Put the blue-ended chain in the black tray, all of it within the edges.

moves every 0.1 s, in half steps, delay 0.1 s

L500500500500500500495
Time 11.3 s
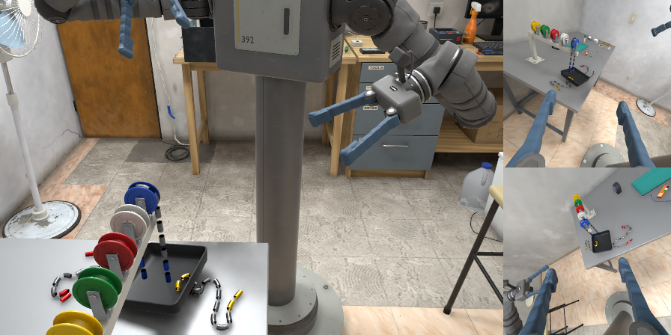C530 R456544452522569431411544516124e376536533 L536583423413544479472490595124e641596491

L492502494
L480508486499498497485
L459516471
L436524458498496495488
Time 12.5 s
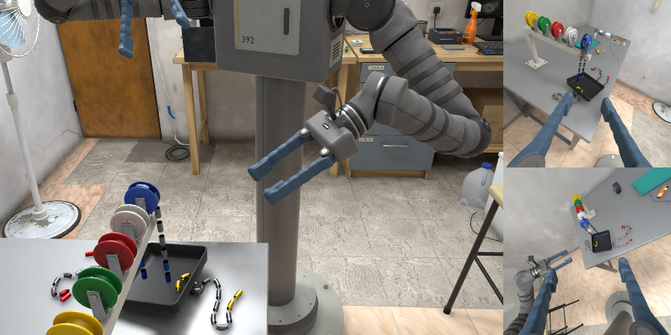C530 R456544452521569431411543516124e376536533 L503596400419551472465495594058e622599459

L393540428497494492500
L397538432497494492495
L413532442496494494500
L433526456496494494500
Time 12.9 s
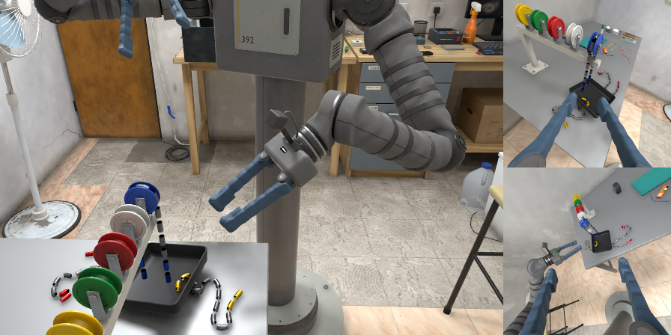C530 R456544452521569431411543516124e376536533 L487602388422554469462498593044e604603448

L456516472
hold
hold
L496500498
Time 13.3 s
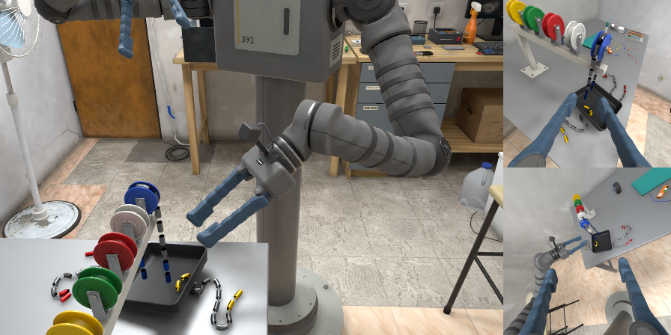C530 R456544452522569431411544516124e376536533 L479605384424556467460500592044e595603444

hold
hold
L489504495
L476510490
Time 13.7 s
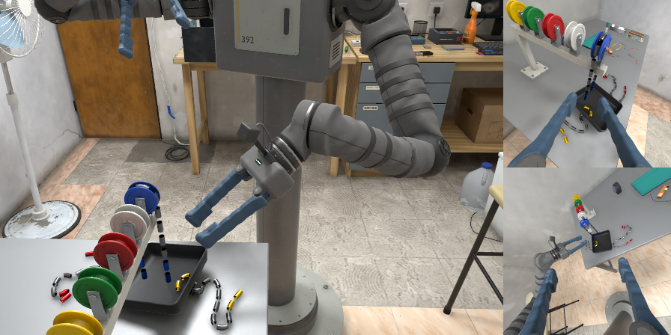C530 R456544452522569431411544516124e376536533 L479605384424556467460500592044e594603444

L460516482
L448520479
L445516475
L447512476
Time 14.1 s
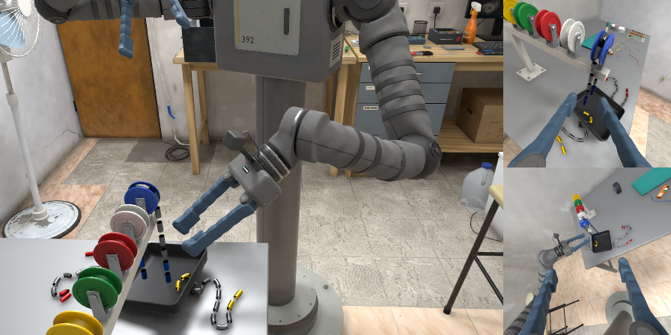C530 R456544452522569431411544516124e376536533 L473607381424556467460500592044e589604443

L452506479
L460502482
L472500489
hold
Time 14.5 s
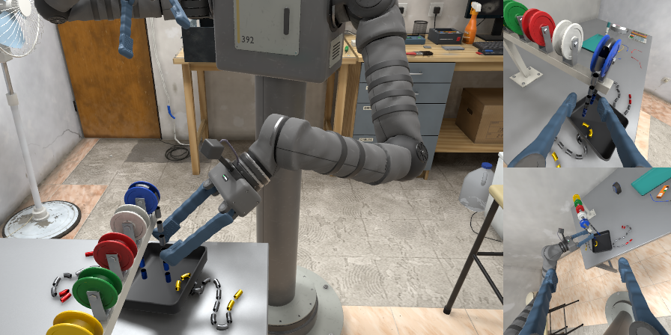C530 R456544452522569431411544516124e376536533 L465608377424556467460500592044e581603441

hold
L500500500500500500460
L500500500500500500460
L500500500500500500460
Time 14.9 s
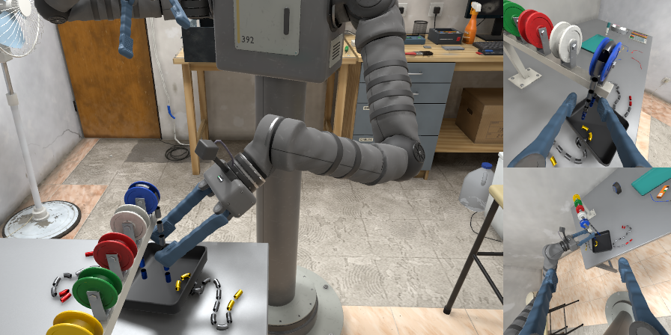C530 R456544452522569431411544516124e376536533 L464608377424556467460500592043e579603440

L500500500500500500463
hold
hold
hold
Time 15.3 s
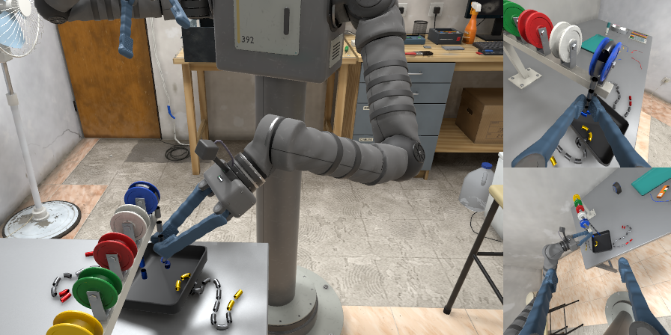C530 R456544452522569431411544516124e376536533 L464608377424556467460500592007e579603440

hold
L515496501
L535492501e528502507
L564480502
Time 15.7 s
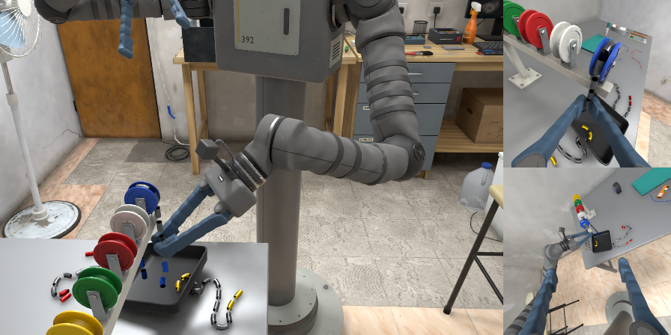C530 R455544452522569431411544516124e376536533 L465608377424556467460500592007e580603440

L581464504
L572430502
L555400502
L529376501
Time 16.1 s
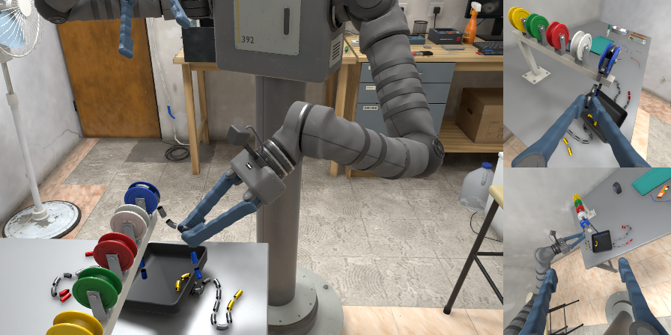C530 R456543452522569431411544516124e376536533 L477601378424555466460500592007e589601441

L511366501e497436443
L499362502500502500500e481432439
L488362501e470428439
L474366503500502500500e457424439
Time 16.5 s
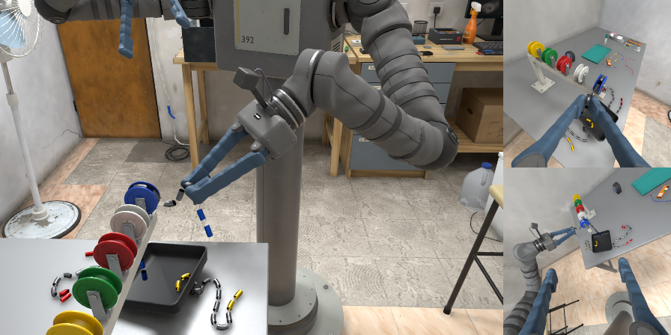C530 R456544452522569431411544516124e376536533 L479580378424555467460500592007e590592432

L457376501
L440392504500504500500e442416445
L427412504e439420452
L418430504e435426459
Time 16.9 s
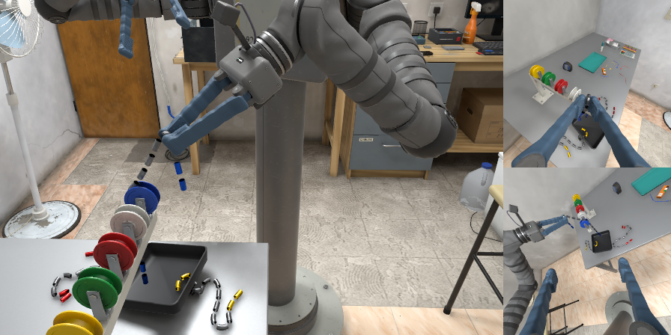C530 R456544452522569431411544516124e376536533 L471560378423556468461500592007e583579422

L413446504500502500500e437432469
L421460506e443446476
L436472504
L461484503
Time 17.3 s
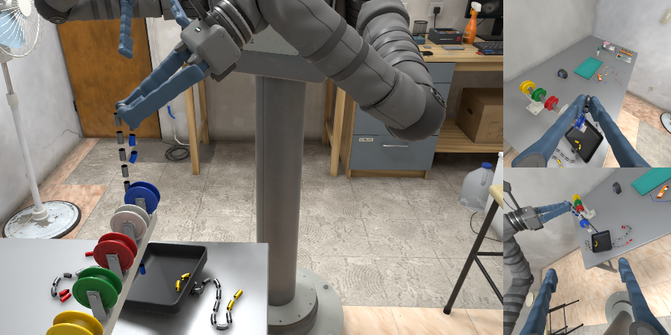C530 R456544452522569431411544516124e376536533 L458552379423556469463500593007e573567416

hold
hold
hold
hold
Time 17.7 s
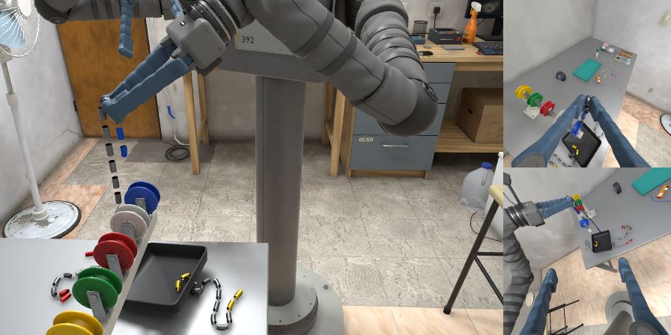C530 R456543452522569431411544516124e376536533 L455550379423556469462500593007e569565416

hold
hold
hold
hold
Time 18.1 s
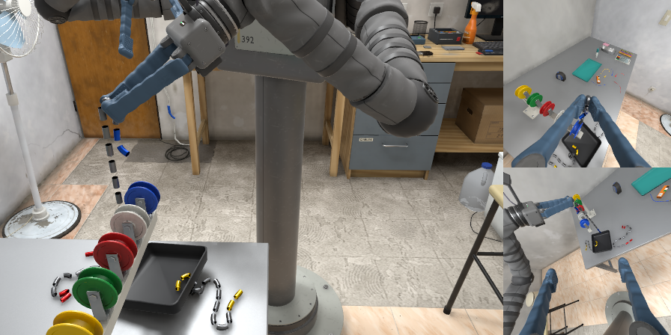C530 R456544452522569431411544516124e376536533 L455550379423556469463500593007e569565416

hold
hold
hold
hold
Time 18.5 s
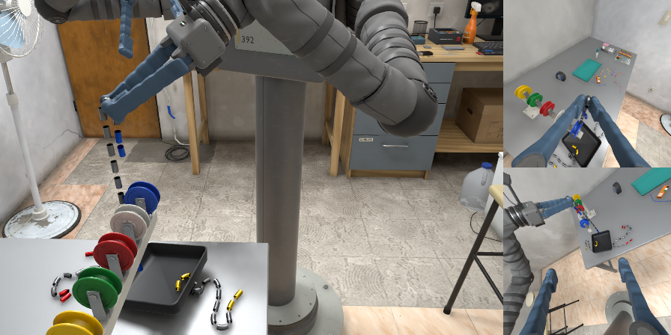C530 R456544452522569431411544516124e376536533 L455550379423556469463500593007e569565416

hold
hold
hold
hold
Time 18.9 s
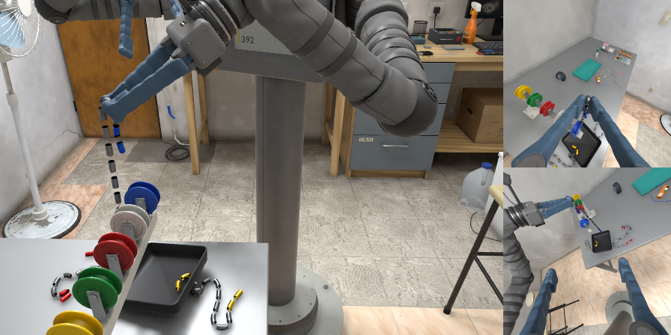C530 R456544452522569431411544516124e376536533 L455550379423556469463500593007e569565416

hold
hold
hold
hold
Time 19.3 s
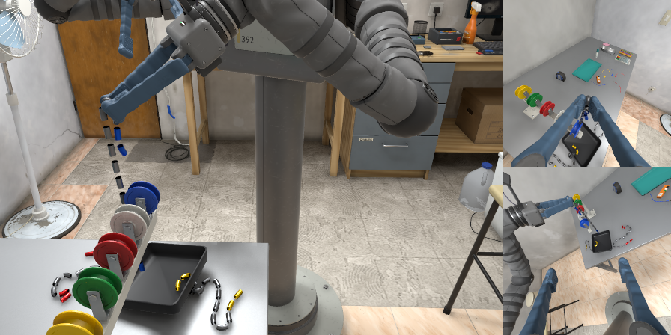C530 R456544452522569431411544516124e376536533 L455550379423556469463500593007e569565416

hold
hold
hold
hold
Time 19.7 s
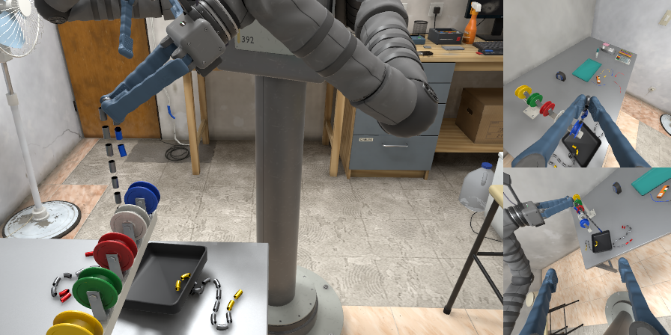C530 R456544452522569431411544516124e376536533 L455550379423556469463500593007e569565416

hold
hold
hold
hold
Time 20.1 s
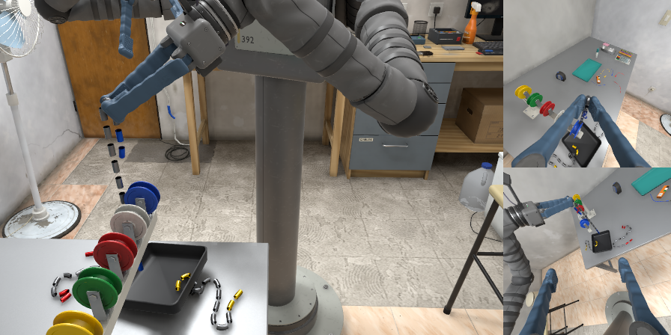C530 R456544452522569431411544516124e376536533 L455550379423556469463500593007e569565416

hold
hold
hold
hold
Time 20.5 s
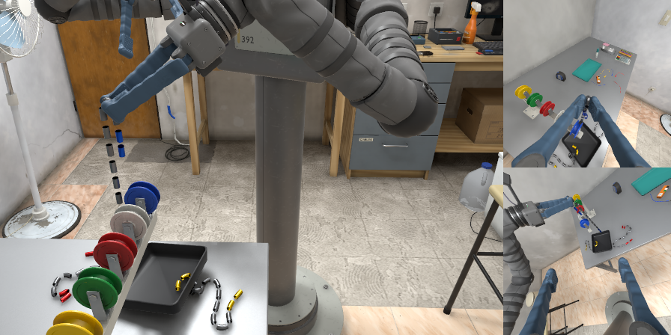C530 R456544452522569431411544516124e376536533 L455550379423556469463500593007e569565416

hold
hold
hold
hold
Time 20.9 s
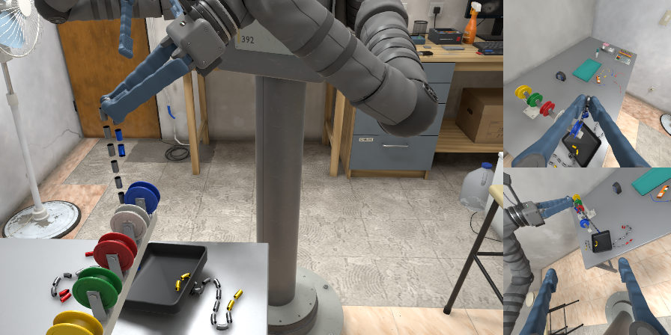C530 R456544452522569431411544516124e376536533 L455550379423556469463500593007e569565416

hold
hold
hold
hold
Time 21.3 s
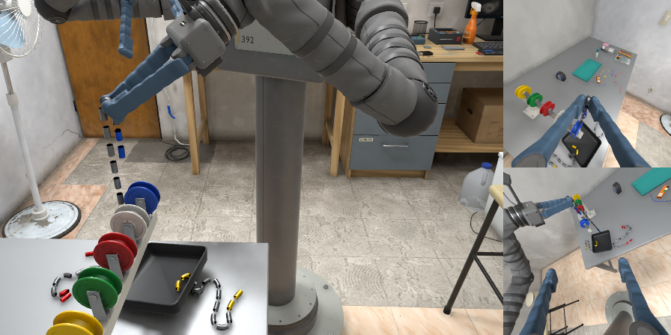C530 R456544452522569431411544516124e376536533 L455550379423556469463500593007e569565416

hold
hold
hold
hold
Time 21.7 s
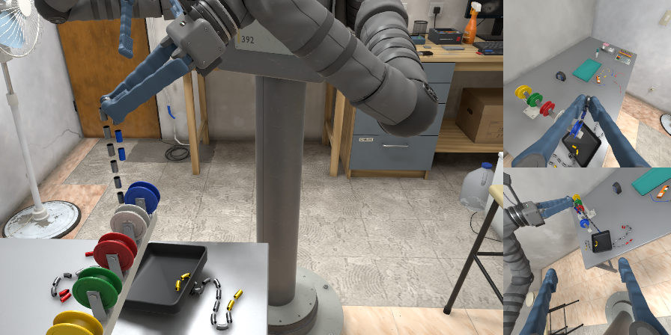C530 R456544452522569431411544516124e376536533 L455550379423556469463500593007e569565416

hold
hold
hold
hold
